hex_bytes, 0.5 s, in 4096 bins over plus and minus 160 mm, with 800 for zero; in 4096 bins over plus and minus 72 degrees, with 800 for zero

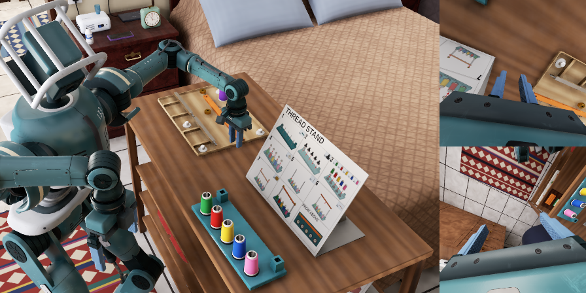R -222 850 782, 0 100 0, 43 0 90, 110. L 53 1095 1491, 0 100 0, -60 0 80, 28. Base. Camera 1220, 0 60 80, 100 0 0

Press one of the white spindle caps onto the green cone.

8008008008008008000002C0ADE84D7FD806846BFA800800800
